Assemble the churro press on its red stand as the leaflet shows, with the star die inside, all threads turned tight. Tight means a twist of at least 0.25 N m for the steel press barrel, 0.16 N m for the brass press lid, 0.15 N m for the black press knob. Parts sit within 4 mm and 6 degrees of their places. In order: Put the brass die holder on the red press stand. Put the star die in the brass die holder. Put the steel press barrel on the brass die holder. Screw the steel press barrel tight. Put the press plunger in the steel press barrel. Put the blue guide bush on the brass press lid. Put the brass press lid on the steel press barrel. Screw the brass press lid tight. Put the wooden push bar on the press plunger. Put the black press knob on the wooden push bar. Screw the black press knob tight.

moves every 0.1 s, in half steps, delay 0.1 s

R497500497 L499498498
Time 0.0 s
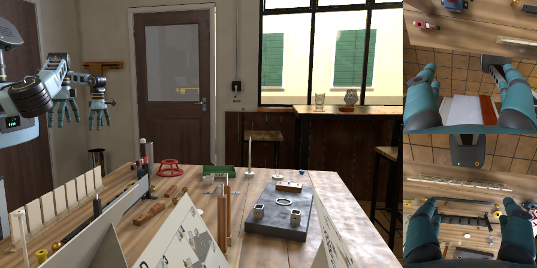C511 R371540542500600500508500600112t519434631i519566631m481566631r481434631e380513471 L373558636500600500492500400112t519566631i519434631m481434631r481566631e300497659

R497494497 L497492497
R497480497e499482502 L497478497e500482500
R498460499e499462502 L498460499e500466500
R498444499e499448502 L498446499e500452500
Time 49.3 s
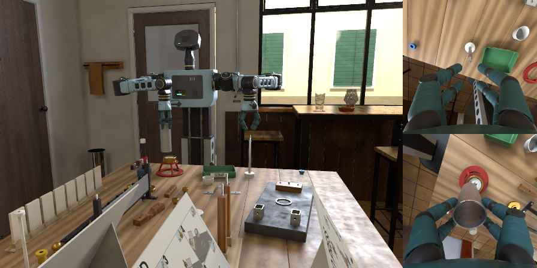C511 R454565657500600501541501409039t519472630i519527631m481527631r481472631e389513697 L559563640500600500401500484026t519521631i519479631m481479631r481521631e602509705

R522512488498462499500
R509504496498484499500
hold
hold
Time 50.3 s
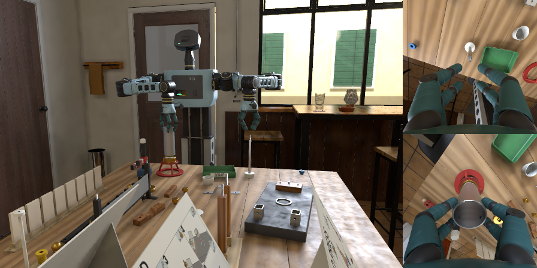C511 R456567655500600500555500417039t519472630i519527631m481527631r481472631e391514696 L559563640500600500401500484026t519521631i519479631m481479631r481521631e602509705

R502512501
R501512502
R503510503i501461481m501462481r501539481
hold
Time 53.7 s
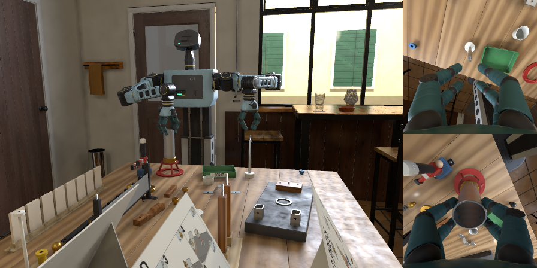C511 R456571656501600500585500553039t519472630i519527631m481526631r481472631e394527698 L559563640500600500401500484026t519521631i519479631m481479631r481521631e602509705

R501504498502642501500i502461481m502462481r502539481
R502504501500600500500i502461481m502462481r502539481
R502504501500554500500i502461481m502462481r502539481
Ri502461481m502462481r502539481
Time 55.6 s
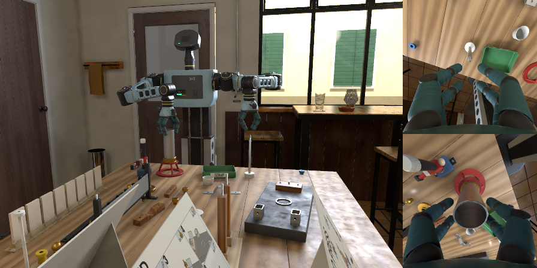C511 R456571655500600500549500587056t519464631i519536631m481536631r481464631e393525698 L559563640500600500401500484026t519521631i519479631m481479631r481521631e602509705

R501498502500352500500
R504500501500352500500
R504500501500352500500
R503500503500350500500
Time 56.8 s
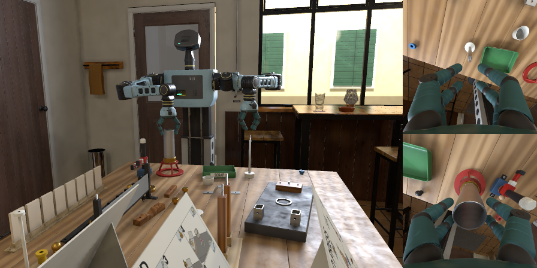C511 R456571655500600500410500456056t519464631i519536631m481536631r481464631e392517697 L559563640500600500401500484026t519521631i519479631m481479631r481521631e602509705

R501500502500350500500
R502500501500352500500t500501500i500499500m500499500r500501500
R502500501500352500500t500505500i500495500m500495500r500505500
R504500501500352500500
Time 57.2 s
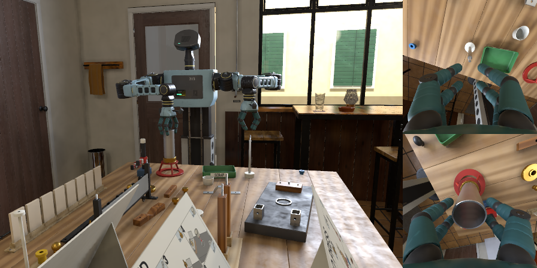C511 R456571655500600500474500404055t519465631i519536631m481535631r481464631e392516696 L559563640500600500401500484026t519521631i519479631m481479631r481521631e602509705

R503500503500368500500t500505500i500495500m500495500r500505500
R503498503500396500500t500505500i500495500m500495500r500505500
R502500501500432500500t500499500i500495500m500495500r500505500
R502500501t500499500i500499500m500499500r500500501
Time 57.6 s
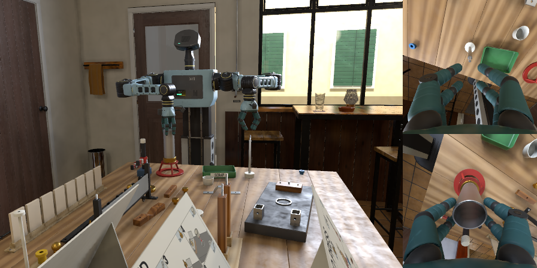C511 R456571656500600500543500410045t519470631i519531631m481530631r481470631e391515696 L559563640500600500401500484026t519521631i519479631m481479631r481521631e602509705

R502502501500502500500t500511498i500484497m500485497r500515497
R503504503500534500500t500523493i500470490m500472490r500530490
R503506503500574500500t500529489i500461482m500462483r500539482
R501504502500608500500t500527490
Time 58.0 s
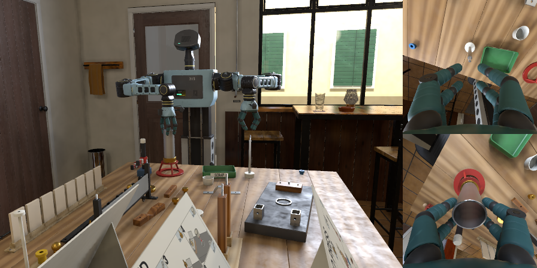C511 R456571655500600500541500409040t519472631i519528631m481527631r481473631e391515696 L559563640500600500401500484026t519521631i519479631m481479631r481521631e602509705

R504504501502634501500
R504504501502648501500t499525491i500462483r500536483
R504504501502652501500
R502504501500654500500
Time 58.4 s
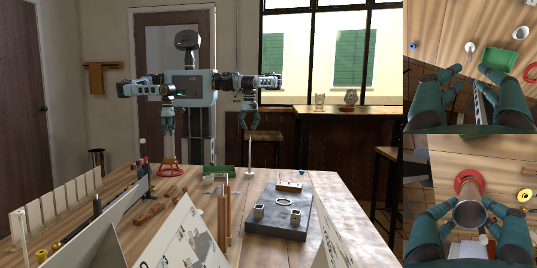C511 R456571656500600500469500405039t520473630i519528631m481527630r481473630e392516696 L559563640500600500401500484026t519521631i519479631m481479631r481521631e602509705

R502504501500654500500
R502504501500654500500
R502504501500654500500
R502504501500654500500
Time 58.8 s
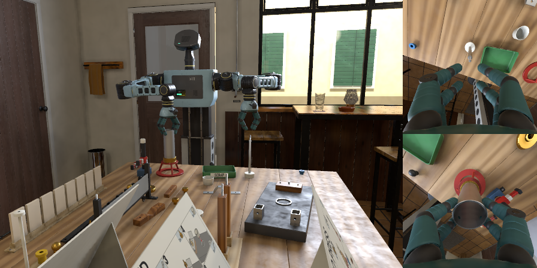C511 R456571656500600500407500462039t519473630i519528631m481527630r481473630e392518697 L559563640500600500401500484026t519521631i519479631m481479631r481521631e602509705

R502504499500654500500
R502504501500652500500
R502504501500652500500
R500504500500654500500
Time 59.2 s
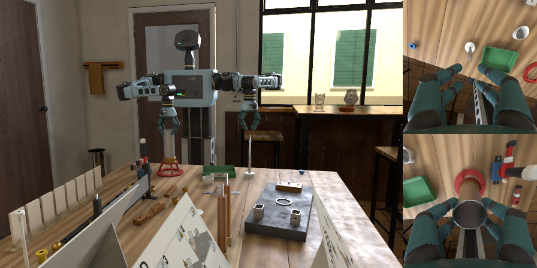C511 R456571656500600500411500546039t519473630i519528631m481527630r481473630e392520697 L559563640500600500401500484026t519521631i519479631m481479631r481521631e602509704

R500504500500654500500
R500504500500654500500e503524503
R500504500500654500500
R500504500500654500500
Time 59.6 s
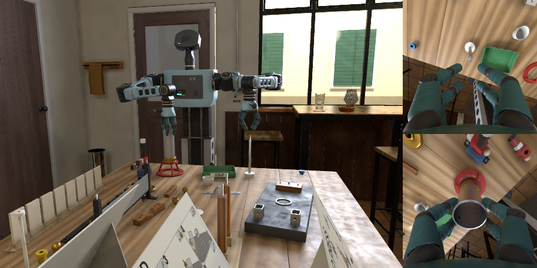C511 R456571656500600500477500597039t519473630i519528631m481527630r481473630e393523697 L559563640500600500401500484026t519521631i519479631m481479631r481521631e602509704

R500504500500654500500
R500504500499654502500
R502504501499654502500
R501504502499654502500
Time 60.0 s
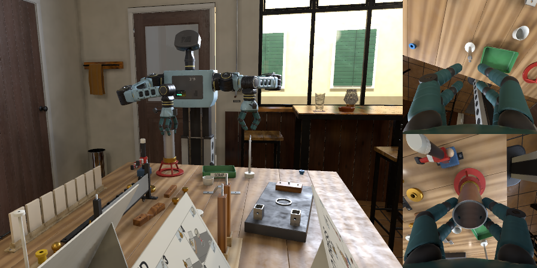C511 R456571655500600500560500580039t519473630i519528631m481527630r481474630e393526698 L559563640500600500401500484026t519521631i519479631m481479631r481521631e602509704

R499504502500654500500
R499504502500652500500
R499504502500622500500
R501504502501576502500
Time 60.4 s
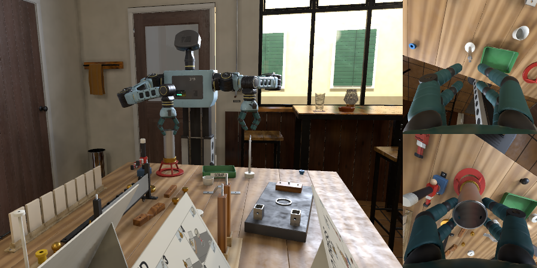C511 R456571655501600500600499507039t519473630i519528631m481527630r481474630e394529698 L559563640500600500401500484026t519521631i519479631m481479631r481521631e602509704

R501502502
R501502502500512500500
R501502502500504500500
hold
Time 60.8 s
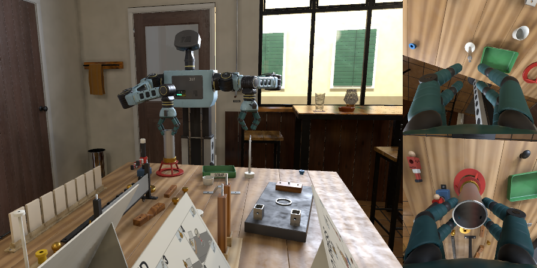C511 R456571655501600500599499484039t519473630i519528631m481527630r481474630e394530699 L559563640500600500401500484026t519521631i519479631m481479631r481521631e602509704

Rt499518495i501472490m501473490r501527490
R501500502t500505499i500491498m500492498r500508498
R501496502499498502500t500499500i500501500m500501500r500499500
R501496502499488502500t500497500i500503500m500503500r500497500
R501496502500468500500t500495500i500505500m500505500r500494500
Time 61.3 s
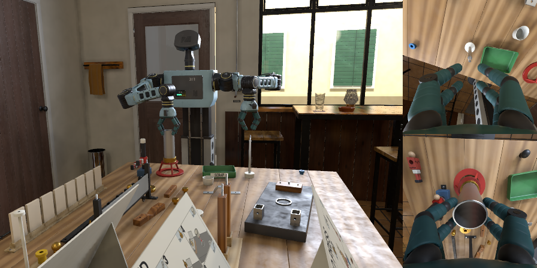C511 R456571655500600500599500485044t519471630i519531631m481529631r481471631e394530698 L559563640500600500401500484026t519521631i519479631m481479631r481521631e602509705

R501498502500428500500t499493500i500505500m500507500r500492500
R501498502500390500500i500505500m500507500
R504500501500364500500i500502500m500504500r500496500
R504500501500354500500t500499500
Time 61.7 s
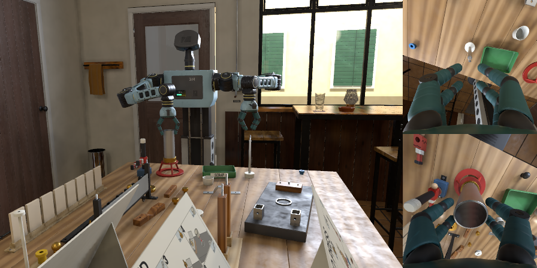C511 R456571656500600500593500536055t519464630i519536631m481536631r481465631e394527698 L559563640500600500401500484026t519521631i519479631m481479631r481521631e602509705

R504500501500352500500t500500501m500500501
R501500502500350500500
R501498502498350499500
R501500502498350499500
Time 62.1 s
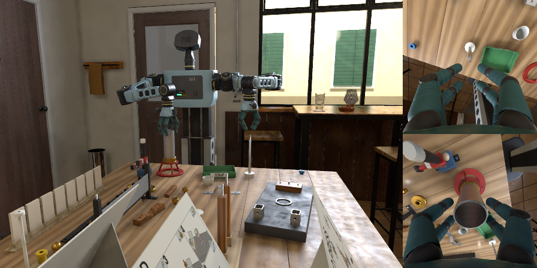C511 R456571656500600501534499594056t519464631i519536631m481536631r481464631e393524697 L559563640500600500401500484026t519521631i519479631m481479631r481521631e602509705

R502500501498350499500
R502500501500350500500
R503500503500350500500
R504498501498350499500
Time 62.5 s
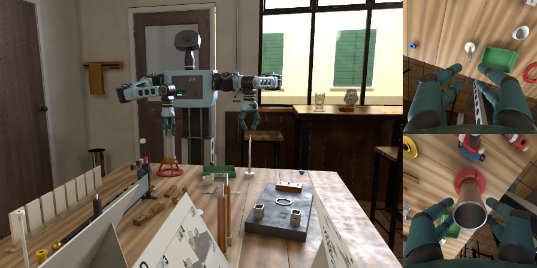C511 R456571655500600501451500587055t519464631i519536631m481536631r481464631e392521697 L559563640500600500401500484026t519521631i519479631m481479631r481521631e602509705

R503500503498348499500
R501500502500348500500
R501500502500350500500
R502500501500350500500
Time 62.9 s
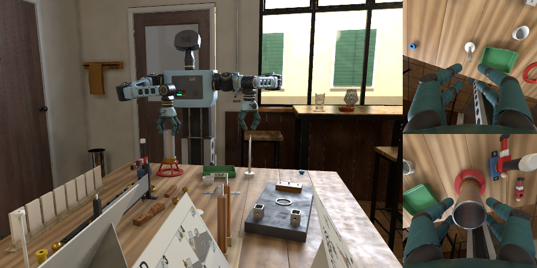C511 R456571656500600500402500520055t519464631i519536631m481536631r481464631e392519697 L559563640500600500401500484026t519521631i519479631m481479631r481521631e602509705

R504498501498350499500
R504498501498350499500
R501500502500350500500
R501500502500350500500
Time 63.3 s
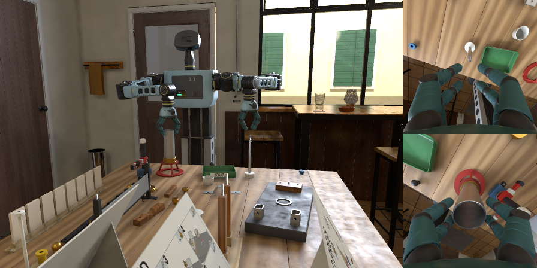C511 R456571655500600500421500439055t519464631i519536631m481536631r481464631e392517696 L559563640500600500401500484026t519521631i519479631m481479631r481521631e602509705

R502500501500350500500
R504500501500350500500t500505500i500495501m500495500r500505501
R503500503500350500500
R503500503500356500500t500505499i500495500
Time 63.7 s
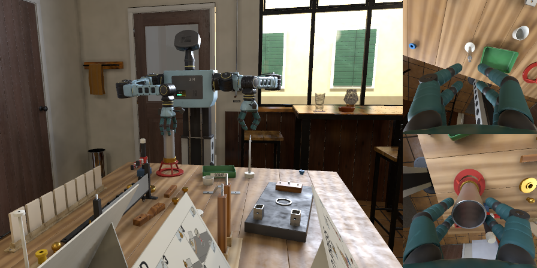C511 R456571655500600500494500400049t519467631i519533631m481533632r481467631e392516696 L559563640500600500401500484026t519521631i519479631m481479631r481521631e602509705

R501498502500380500500t500505500i500495500m500495500r500505500
R502498501500412500500t500505500i500494500m500494500r500505500
R502500501500448500500t500500501r500506500
R502502501500480500500t500505499i500492498m500491498r500509498
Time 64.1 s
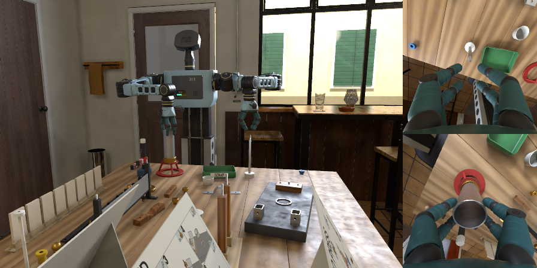C511 R456571656500600500549500413043t519470631i519530632m481530632r481470632e391515696 L559563640500600500401500484026t519521631i519479631m481479631r481521631e602509705

R502504501500518500500t500516495i500477492m500476492r500524492
R502506501500554500500t500526490i500464484m500463484r500538483
R502506501500592500500t500527489i500461481m500461481r500540481
R502504501500622500500t499526490i500462482m500462482
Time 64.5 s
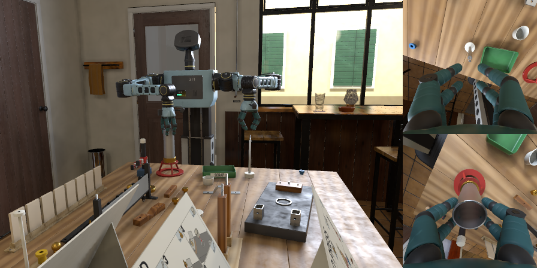C511 R456571656500600500529500404039t520473630i519528631m481527631r481473631e391515696 L559563640500600500401500484026t519521631i519479631m481479631r481521631e602509705

R502504501500642500500t499525491
R502504501500650500500i500462482
R502504501502654501500
R502504501502654501500
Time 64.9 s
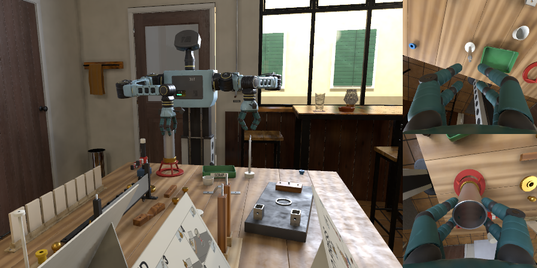C511 R456571656500600500450500413038t520473630i519527631m481527631r481473631e392517697 L559563640500600500401500484026t519521631i519479631m481479631r481521631e602509704

R502504501500654500500
R502504501500654500500
R502504501500654500500
R502504501500654500500
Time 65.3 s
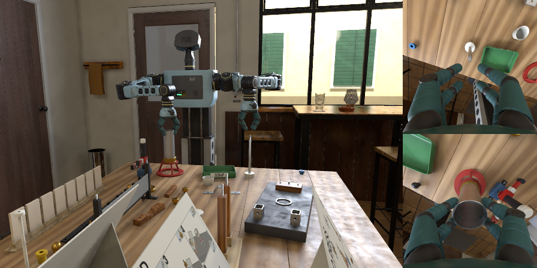C511 R456571656500600500402500482038t520473630i519527631m481527631r481473631e392518697 L559563640500600500401500484026t519521631i519479631m481479631r481521631e602509704

R502504501500654500500
R502504501500654500500e503522503
R502504501500654500500
R502504501500654500500
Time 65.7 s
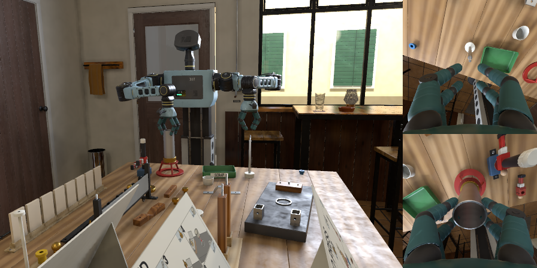C511 R456571656500600500423500564038t520473630i519527631m481527631r481473631e392521697 L559563640500600500401500484026t519521631i519479631m481479631r481521631e602509704

R502504501500652500500
R502504501500652500500
R502504501500654500500
R500504500500654500500
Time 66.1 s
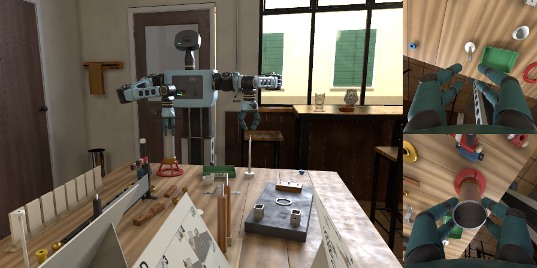C511 R456571656500600500498500600038t520473630i519527631m481527631r481473631e393524697 L559563640500600500401500484026t519521631i519479631m481479631r481521631e602509704

R500504500500654500500
R500504500500654500500
R502504501500654500500
R500504500502654501500
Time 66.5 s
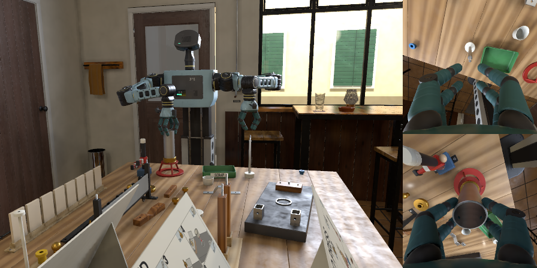C511 R456572656500600500575500566038t520473630i519528631m481527631r481473631e393527698 L559563640500600500401500484026t519521631i519479631m481479631r481521631e602509704

R500504500502654501500
R500504500500642500500
R501504502499600502500
R501504502500556500500
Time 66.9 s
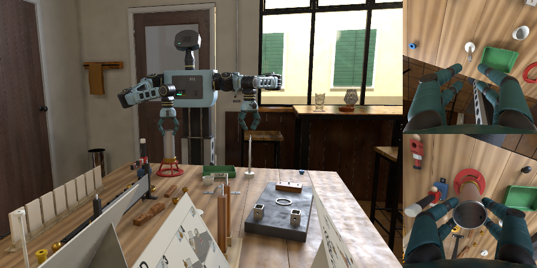C511 R456572656500600500600500494038t520473630i519528631m481527631r481473631e394530699 L559563640500600500401500484026t519521631i519479631m481479631r481521631e602509704

hold
hold
hold
R502502501t499523492i501463483m501464483r501537483
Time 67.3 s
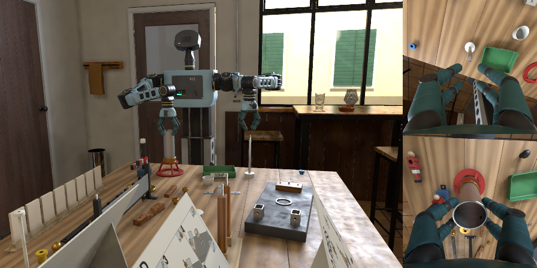C511 R456572656501600500599499484038t520473630i519528631m481527631r481473631e394530699 L559563640500600500401500484026t519521631i519479631m481479631r481521631e602509704

R502500501t499512497i501481494m501481494r501519494
R502498501499498502500t500499500i500501500m500501500r500499500
R502496501499488502500t500498500i500502500m500502500r500498500
R502496501500470500500t500496500i500504500m500504500r500496500
R501498502500432500500t500494500i500506500m500506500r500493500
R501498502500394500500t499493501i500506500m500507500r500493500
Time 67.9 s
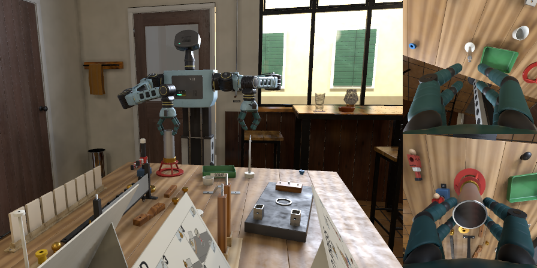C511 R456571655500600500600500494046t520469630i519532631m481531631r481469631e394529698 L559563640500600500401500484026t519521631i519479631m481479631r481521631e602509705

R503498503500366500500t499495501i500504500r500495500
R503500503500356500500t499498501m500502500r500498500
R502500501500352500500i500500501
R502500501500350500500t500501500i500499500
